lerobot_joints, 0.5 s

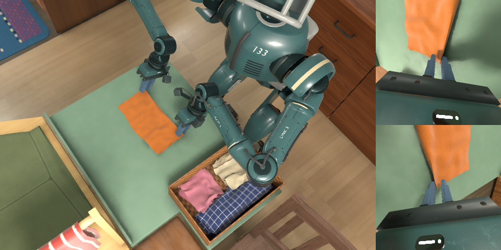R joints 97 55 -110 137 -127 75 -1, 400 -186 23, 47 0 -88, 88 0 47, 15. L joints 80 24 -92 124 52 -95 10, 397 37 23, 46 0 -89, -89 -1 -46, 15. Torso joints 246. Base. Camera 734 437 1212, -28 -31 -91, -79 61 4
{"right_j1.pos": 96.5, "right_j2.pos": 55.2, "right_j3.pos": -110.1, "right_j4.pos": 136.8, "right_j5.pos": -126.9, "right_j6.pos": 74.7, "right_j7.pos": -0.8, "right_grip.pos": 14, "left_j1.pos": 80.3, "left_j2.pos": 24.0, "left_j3.pos": -92.0, "left_j4.pos": 124.4, "left_j5.pos": 52.4, "left_j6.pos": -94.7, "left_j7.pos": 9.8, "left_grip.pos": 14, "t1.pos": 246.2, "forward.pos": 0.0, "left.pos": 0.0, "turn_left.pos": 0.0}

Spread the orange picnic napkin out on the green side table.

{"right_j1.pos": 100.3, "right_j2.pos": 55.6, "right_j3.pos": -107.0, "right_j4.pos": 136.8, "right_j5.pos": -116.3, "right_j6.pos": 77.2, "right_j7.pos": -4.4, "right_grip.pos": 16, "left_j1.pos": 82.2, "left_j2.pos": 24.0, "left_j3.pos": -88.4, "left_j4.pos": 125.9, "left_j5.pos": 58.5, "left_j6.pos": -97.1, "left_j7.pos": 9.4, "left_grip.pos": 20, "t1.pos": 246.2, "forward.pos": 0.0, "left.pos": 0.0, "turn_left.pos": 0.0}
